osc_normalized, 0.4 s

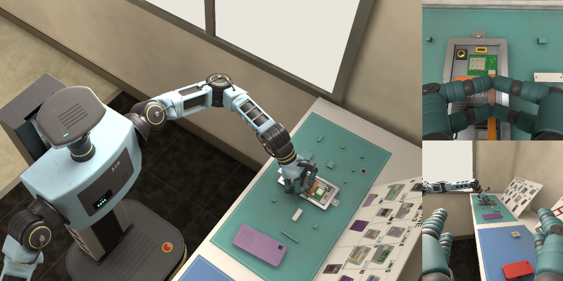R 391 -338 288, 27 96 -7, 96 -26 10, 112, tips 19 -66 131, 19 66 131, -19 66 131, -19 -66 131. L 575 387 24, 62 -1 -79, -1 -100 0, 0, tips 19 6 109, 19 -7 109, -19 -7 106, -19 6 106. Base. Camera 763 -325 1290, -36 45 -82, 80 59 -3

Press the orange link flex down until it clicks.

[0.003, 0.005, 0.000, 0.000, 0.000, 0.000, -1.00, 0.000, 0.000, 0.000, 0.000, 0.000, 0.000, 0.000, 0.000, 0.000, 0.000, 0.000, 0.000, 0.002, 0.005, 0.093, 0.000, 0.000, 0.000, 1.00, 0.000, 0.000, 0.000, 0.000, -0.008, 0.003, 0.000, -0.006, 0.002, 0.000, 0.007, 0.004, 0.000, 0.000, 0.000]
